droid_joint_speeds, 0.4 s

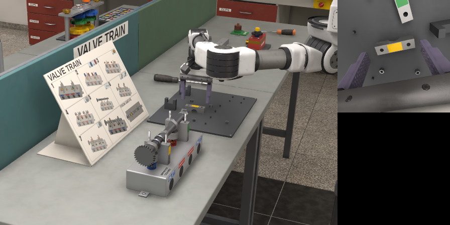R joints -48 92 94 116 -90 -85 21, 673 -76 923, -1 -1 -100, 100 3 -1, 82. Torso joints 687. Base. Camera 146 1753 1671, 30 -87 -39, -94 -34 3

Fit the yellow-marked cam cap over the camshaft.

[0.02, -0.02, 0.02, -0.01, 0.03, 0.01, -0.01, 0.25, -0.002, 0.000, 0.000, 0.000]
